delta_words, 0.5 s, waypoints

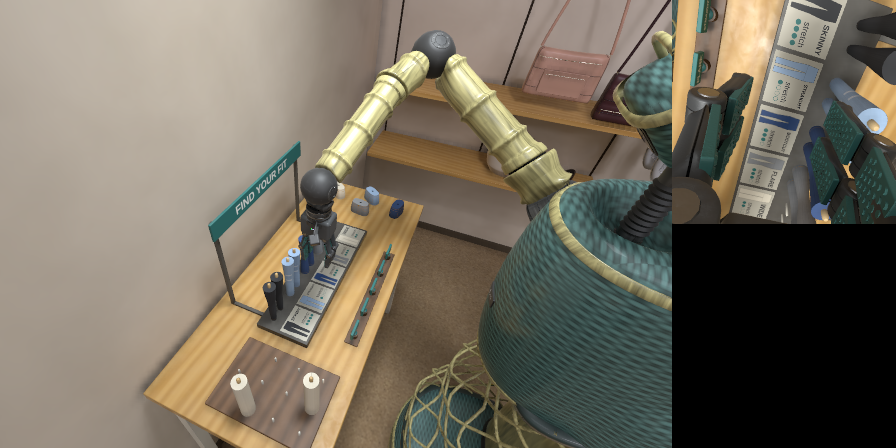R -23 698 650, 0 100 1, -92 -1 39, 56. Camera 963, 2 67 74, 100 -4 0

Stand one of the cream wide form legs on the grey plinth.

R left 2 down 9 near 199 tipaway 0
